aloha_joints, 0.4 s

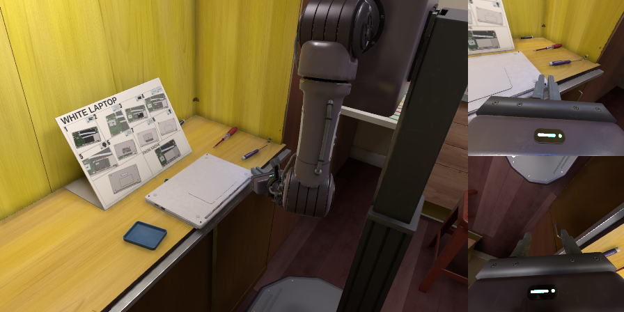R joints 0 62 -66 122 -32 -64 -27, 193 -226 816, 11 -13 -99, 74 67 0, 60. L joints -6 15 -72 69 40 18 -158, 330 -71 803, 80 -56 -21, -57 -82 0, 7. Torso joints 864. Base. Camera -107 846 1501, 42 -73 -54, -85 -52 5
[-0.109, 0.259, -1.263, 1.207, 0.699, 0.310, -2.754, 0.06, 0.004, 1.090, -1.155, 2.122, -0.550, -1.117, -0.463, 0.55, 0.864, 0.000, 0.000, 0.000]

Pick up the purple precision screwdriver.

[-0.118, 0.284, -1.270, 1.251, 0.705, 0.297, -2.764, 0.08, 0.004, 1.091, -1.155, 2.122, -0.550, -1.116, -0.463, 0.55, 0.864, 0.000, 0.000, 0.000]
